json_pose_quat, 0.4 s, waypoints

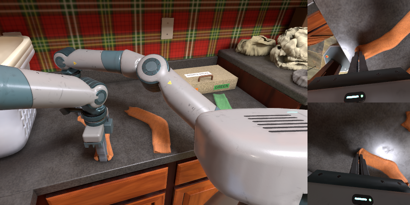R 758 -42 14, -3 -1 -100, -95 -30 3, 4. L 491 1 14, 3 -2 -100, 77 -63 3, 5. Base. Camera 65 163 524, 61 -56 -55, -66 -75 2
{"right": {"position": [0.758, -0.042, 0.014], "rotation": [0.014, 0.807, -0.591, -0.007], "gripper": 0.004}, "left": {"position": [0.491, 0.001, 0.014], "rotation": [0.016, 0.904, 0.428, 0.008], "gripper": 0.005}, "base": [0.000, 0.000, 0.000]}

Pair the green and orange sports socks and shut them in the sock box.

{"right": {"position": [0.736, -0.060, 0.071], "rotation": [0.003, 0.807, -0.590, 0.003], "gripper": 0.000}, "left": {"position": [0.497, -0.020, 0.070], "rotation": [0.001, 0.904, 0.428, 0.000], "gripper": 0.007}}
